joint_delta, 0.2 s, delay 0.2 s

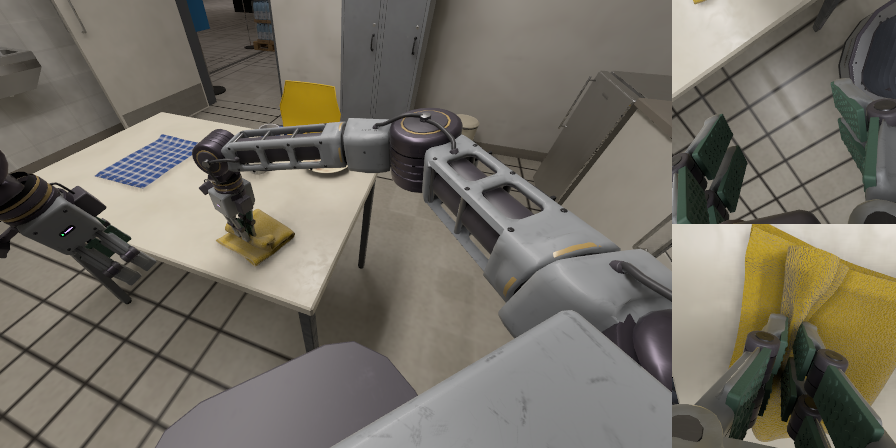R joints 91 16 -101 71 -85 80 25, 647 -17 814, 0 0 -100, 49 -87 0, 8. L joints 106 60 -96 117 101 -78 -4, 515 178 960, 12 -23 -97, -88 -48 0, 80. Torso joints 235. Camera 101 -33 1324, 65 -30 -70, -42 -91 0

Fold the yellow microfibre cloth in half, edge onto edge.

R498500499494500500494555
